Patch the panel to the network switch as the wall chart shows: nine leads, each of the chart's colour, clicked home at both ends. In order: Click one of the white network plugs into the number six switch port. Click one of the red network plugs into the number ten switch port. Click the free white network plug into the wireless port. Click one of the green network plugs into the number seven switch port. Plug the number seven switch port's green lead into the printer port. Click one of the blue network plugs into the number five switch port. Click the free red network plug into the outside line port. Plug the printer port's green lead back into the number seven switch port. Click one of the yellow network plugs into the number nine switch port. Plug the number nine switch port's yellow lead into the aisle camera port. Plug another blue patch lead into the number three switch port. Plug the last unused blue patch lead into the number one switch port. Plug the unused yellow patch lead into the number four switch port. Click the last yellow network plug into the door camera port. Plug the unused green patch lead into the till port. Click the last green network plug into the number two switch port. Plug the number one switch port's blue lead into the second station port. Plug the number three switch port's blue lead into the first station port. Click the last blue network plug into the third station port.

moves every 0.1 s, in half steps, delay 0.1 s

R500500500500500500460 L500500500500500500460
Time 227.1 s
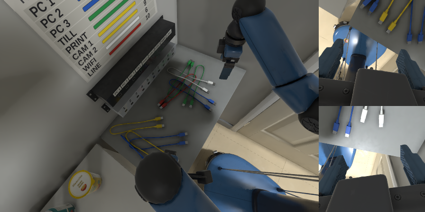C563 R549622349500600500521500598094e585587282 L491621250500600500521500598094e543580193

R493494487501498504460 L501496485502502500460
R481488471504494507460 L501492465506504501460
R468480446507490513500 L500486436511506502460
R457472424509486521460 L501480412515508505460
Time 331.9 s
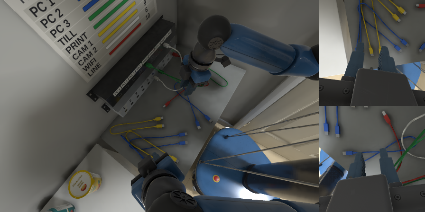C563 R510618322477597491459499591028e599587320 L480602259471587539580500560028e568587228

R557534451480438492500
R555534451477438497500
R555534453475438499500
R554534455474440502500
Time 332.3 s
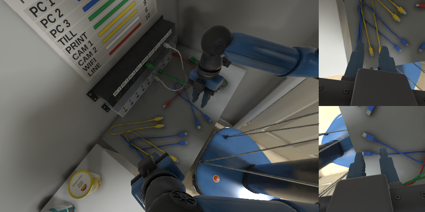C563 R523626311492595469422514561028e605588319 L480602259471587539580500560028e568587228

R554534455471442506500
R552534456467442509500
R548534459466444514500
R543536462465448516500
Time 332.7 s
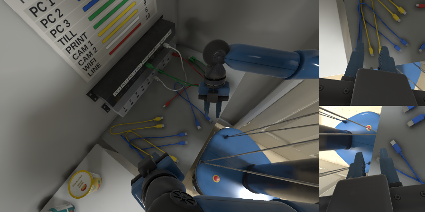C563 R534634301507585449403519517028e609588319 L480602259471587539580500560028e568587228

R528540471465454518500
R488542503474468514500
R447544536486482509500
R424542554
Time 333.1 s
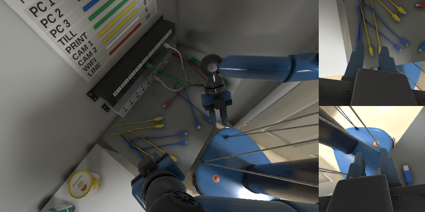C563 R539643296518572433402507481028e606588320 L480602259471587539580500560028e568587228

R422540556498498500500
R438530546
R458520532
R479512517
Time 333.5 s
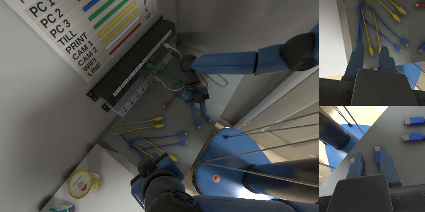C563 R522652308520570431403505477028e581581328 L480603259471588539580500560028e568587228

hold
hold
hold
hold
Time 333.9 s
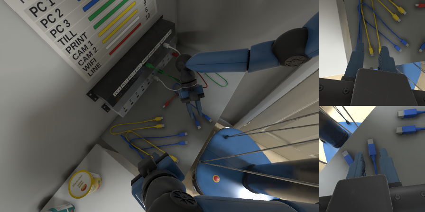C563 R521653309519570432403504477028e580580329 L480602259471587539580500560028e568587228

R502508491502498500500
R506516482502494502500
R508526480502492502500
R508530480502494502500
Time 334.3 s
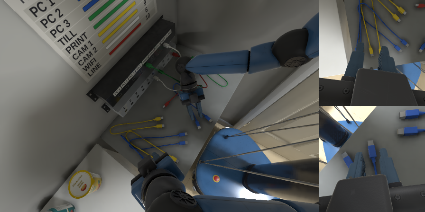C563 R522655307521571433403504475028e579580327 L480602259471587539580500560028e568587228

R505528485502496502500
R504522491
R502512498
hold
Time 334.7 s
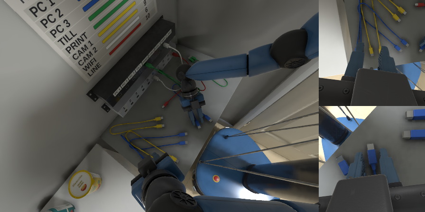C563 R523660304522572435404504472028e578580327 L480602259471587539580500560028e568587228

hold
R500498500500500500472
hold
hold
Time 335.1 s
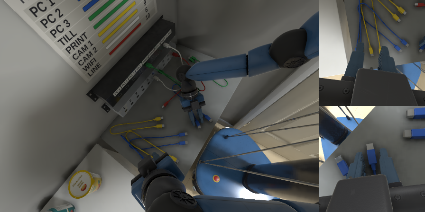C563 R523661304522572435404504472028e578580327 L480602259471587539580500560028e568587228

hold
hold
hold
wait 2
R503486497
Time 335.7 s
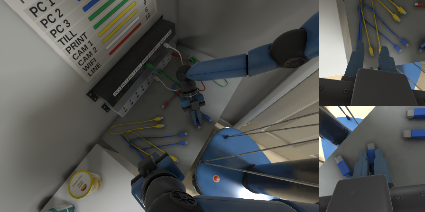C563 R523661304522572435404504472013e578580327 L480602259471587539580500560028e568587228

R507470492502500500500
R521454483
R535440474
R553428462498500500500
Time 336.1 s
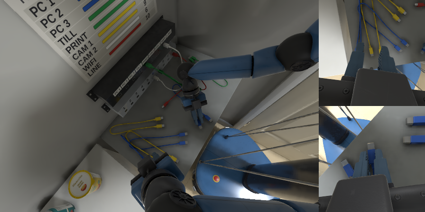C563 R524655303522573436404504472013e584583325 L480602259471587539580500560028e568587228

R562420456500502500500
R550420468511510494500
R526428486522522487500
R495444507531538483500
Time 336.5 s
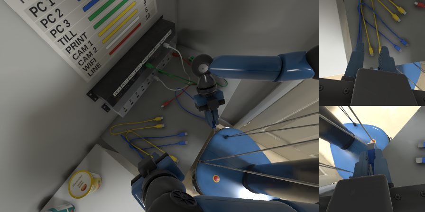C563 R535638295521576438403506475013e602587320 L480602259471587539580500560028e568587228

R475460524539554483500
R464466532543562489500
R461466537539558491500
R456468540536558494500
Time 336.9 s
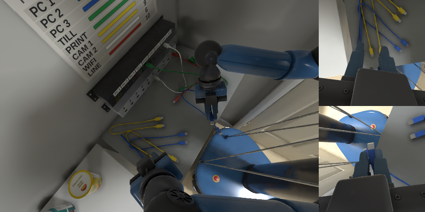C563 R530628300513588454403520511013e602587319 L479603259471588539580500560028e568587228

R452470541532558497500
R455472537529560500500
R458474534525562503500
R464476532524562505500
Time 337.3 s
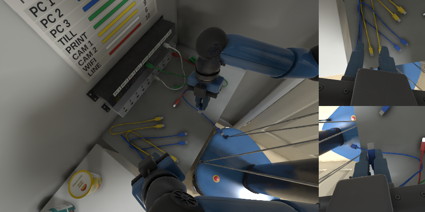C563 R521621308499597475419514557013e599587319 L480602259471587539580500560028e568587228

R470478529521562510500
R473480526519562514500
R475482526516562517500
R475484524514562519500
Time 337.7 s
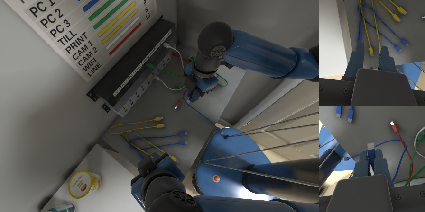C563 R514616315485599495454497589013e597586318 L480602259471587539580500560028e568587228

R476488522511562524500
R480488521510560528500
R483490518509558533500
R483492518506554536500
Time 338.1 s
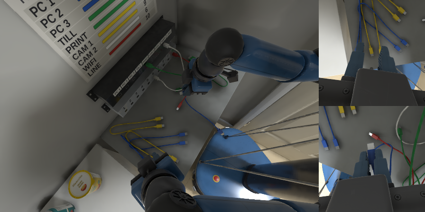C563 R508614320469594515501485599013e601587317 L480602259471587539580500560028e568587228

R480490519503552540500
R474494520500548547500
R464506524500542547500
R450534535499530535500
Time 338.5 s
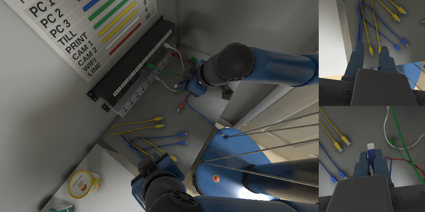C563 R504612324452581533543489590013e607588317 L480602259471587539580500560028e568587228

R436562545498516521500
R431578548498506511500
R433582548
R438572546
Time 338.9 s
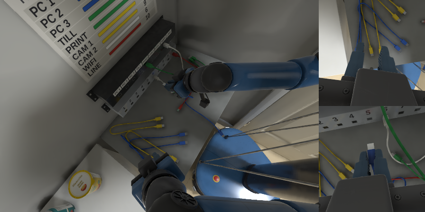C563 R489626334443571540558500582013e600587317 L480602259471587539580500560028e568587228

R446558543
R456540534
R469522525
R483508514
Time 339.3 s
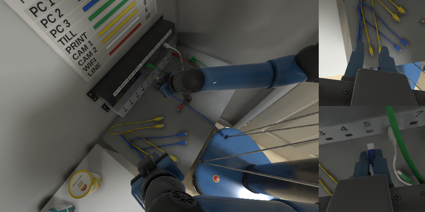C563 R478637342443571540557500582013e591585318 L480602259471587539580500560028e568587228

hold
hold
hold
R495500507
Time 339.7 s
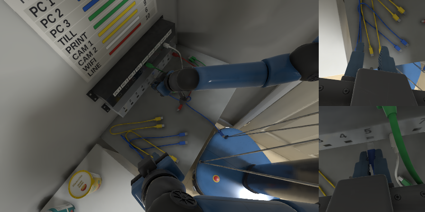C563 R476638343443572540557500582013e589584319 L480602259471587539580500560028e568587228

R490500512498502500500
R486500511
R486500509
R486498509
